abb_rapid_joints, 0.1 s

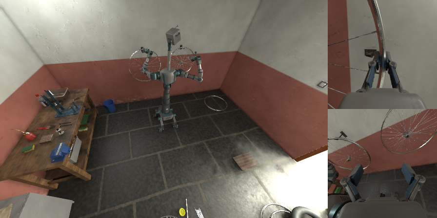R joints 104 137 -32 128 -44 75 25, 154 -435 1410, 93 14 -34, 0 -93 -37, 96. L joints 77 17 -29 99 -12 -91 -59, 652 246 1453, 92 38 -1, 1 -2 100, 13. Torso joints 418. Base. Camera -1530 621 2141, 65 -25 -71, -32 -95 3
T_ROB_R: MoveAbsJ [104.3,137.4,-31.6,128.3,-44.3,75.1,25.0], vmax, fine, tool0;
T_ROB_R: g_MoveTo 96.0;
T_ROB_L: MoveAbsJ [77.2,16.6,-28.6,98.7,-11.6,-90.6,-58.5], vmax, fine, tool0;
T_ROB_L: g_MoveTo 12.5;
Set_torso [417.6];
Set_base [0.0,0.0,0.0];

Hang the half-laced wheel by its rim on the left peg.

T_ROB_R: MoveAbsJ [104.4,137.5,-31.4,128.4,-44.1,75.2,25.1], vmax, fine, tool0;
T_ROB_L: MoveAbsJ [77.6,16.7,-28.5,98.7,-11.2,-91.2,-59.2], vmax, fine, tool0;
T_ROB_L: g_MoveTo 0.0;
Set_base [9.7,-9.8,-1.4];
